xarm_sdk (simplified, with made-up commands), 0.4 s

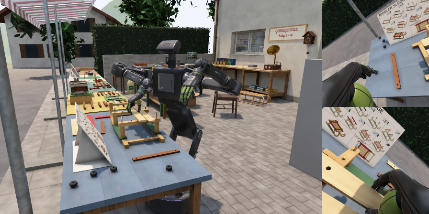R 411 -42 160, 1 -1 -100, 88 -48 1, 39, tips 14 16 124, 23 71 126, 6 71 125, -10 43 56, -22 42 51. L 383 385 311, 0 0 -100, -100 9 0, 96, tips 15 12 123, 21 -106 124, 4 -106 125, -13 -107 122, -28 -104 102. Base. Camera 1470 1064 592, -75 -61 -25, -63 78 0
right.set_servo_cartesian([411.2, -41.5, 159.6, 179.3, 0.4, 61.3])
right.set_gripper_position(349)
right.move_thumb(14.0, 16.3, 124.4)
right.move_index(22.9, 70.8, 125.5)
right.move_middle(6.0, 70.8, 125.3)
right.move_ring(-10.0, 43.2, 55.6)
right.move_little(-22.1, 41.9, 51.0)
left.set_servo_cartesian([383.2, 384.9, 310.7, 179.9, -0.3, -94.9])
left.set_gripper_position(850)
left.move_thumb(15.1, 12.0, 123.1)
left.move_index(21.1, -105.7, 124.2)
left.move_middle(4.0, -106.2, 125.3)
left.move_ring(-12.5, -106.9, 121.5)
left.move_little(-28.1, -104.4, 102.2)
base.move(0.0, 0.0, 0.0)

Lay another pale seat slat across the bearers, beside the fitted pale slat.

right.set_servo_cartesian([411.4, -42.1, 151.9, 179.3, 0.4, 61.3])
right.set_gripper_position(216)
right.move_thumb(18.7, 61.2, 108.4)
right.move_index(20.7, 47.7, 118.4)
right.move_middle(5.8, 49.6, 116.8)
right.move_ring(-10.2, 43.0, 55.5)
right.move_little(-21.7, 41.9, 51.2)
base.move(0.0, -0.1, 0.0)
